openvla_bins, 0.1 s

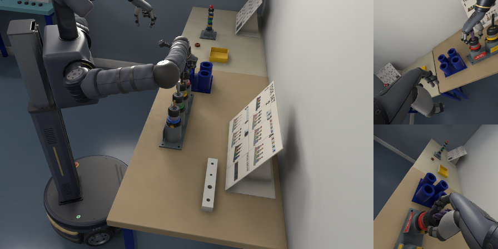R -10 -255 1486, -7 76 64, 38 -58 72, 42, tips 13 17 124, 25 74 125, 6 75 125, -10 41 57, -21 40 52. L -221 -528 1585, -6 76 65, -100 -1 -8, 46, tips 15 -16 124, 24 -77 125, 6 -78 125, -10 -40 66, -21 -39 59. Base. Camera 937, 6 -76 -65

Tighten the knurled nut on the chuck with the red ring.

128 128 128 125 153 149 73 128 128 128 128 128 128 128 128 128 128 129 127 128 128 128 128 128 128 128 128 128 124 128 128 128 128 128 128 128 128 128 128 128 128 128 128 128 128 128 128
